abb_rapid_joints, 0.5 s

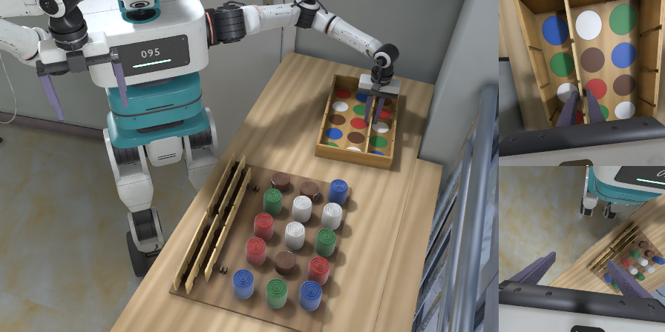R joints 149 34 -110 95 -41 102 -122, 361 -161 1247, 0 0 -100, 1 100 0, 128. L joints 119 118 -123 78 -101 80 -68, 172 708 816, 0 0 -100, -55 -84 0, 22. Torso joints 378. Base. Camera 1249 -84 1935, -65 21 -73, 31 95 0
T_ROB_R: MoveAbsJ [149.3,33.9,-110.3,95.1,-41.4,101.9,-121.7], vmax, fine, tool0;
T_ROB_R: g_MoveTo 128.0;
T_ROB_L: MoveAbsJ [118.6,117.6,-123.4,77.9,-101.1,80.2,-68.2], vmax, fine, tool0;
T_ROB_L: g_MoveTo 21.8;
Set_torso [377.5];
Set_base [0.0,0.0,0.0];

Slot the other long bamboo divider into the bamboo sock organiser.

T_ROB_L: MoveAbsJ [116.2,117.9,-118.2,80.0,-101.0,83.5,-67.6], vmax, fine, tool0;
T_ROB_L: g_MoveTo 22.3;
